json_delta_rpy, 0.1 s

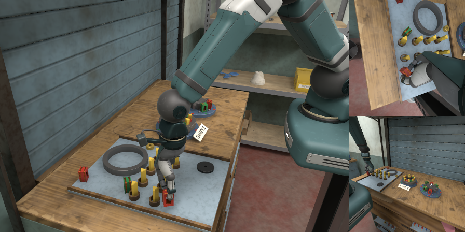R 425 338 72, -37 47 -80, 50 -63 -60, 0, tips 18 43 121, 17 71 108, 6 43 75. Base. Camera 270 846 571, 25 -85 -46, -95 -30 3

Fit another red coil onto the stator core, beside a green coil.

{"arm": {"position": {"x": 1.6, "y": -11.5, "z": 18.2}, "rotation": {"roll": 0.0, "pitch": 0.0, "yaw": -0.5}}}
